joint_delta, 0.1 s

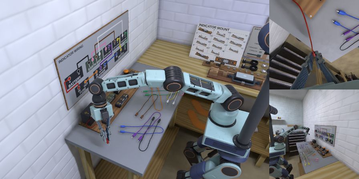R joints -35 58 -21 49 37 84 52, 559 371 111, -23 25 -94, -59 -81 -7, 11. Torso joints 341. Base. Camera 147 967 1009, 31 -71 -63, -92 -40 0

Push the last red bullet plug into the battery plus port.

R462463462514443470501489 B500500500
